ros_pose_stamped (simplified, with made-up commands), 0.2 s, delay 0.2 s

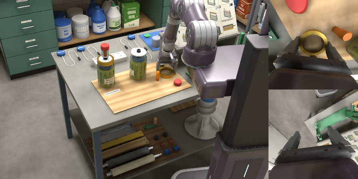R 403 -293 1142, 0 0 -100, 0 100 0, 94. L 506 186 785, -1 0 -100, 8 100 0, 88. Base. Camera -970 608 1879, 77 -12 -63, -14 -99 2
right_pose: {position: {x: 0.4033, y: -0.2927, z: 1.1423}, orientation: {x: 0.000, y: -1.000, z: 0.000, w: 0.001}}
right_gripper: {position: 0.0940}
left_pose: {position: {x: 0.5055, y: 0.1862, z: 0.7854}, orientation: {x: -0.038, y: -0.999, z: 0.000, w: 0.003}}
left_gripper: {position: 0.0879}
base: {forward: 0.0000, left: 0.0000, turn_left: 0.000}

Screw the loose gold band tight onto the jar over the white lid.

right_pose: {position: {x: 0.4034, y: -0.2927, z: 1.1423}, orientation: {x: 0.000, y: -1.000, z: 0.000, w: 0.002}}
left_pose: {position: {x: 0.5004, y: 0.1981, z: 0.8548}, orientation: {x: 0.093, y: -0.996, z: -0.001, w: 0.000}}
left_gripper: {position: 0.0710}
base: {forward: 0.0000, left: 0.0001, turn_left: 0.000}
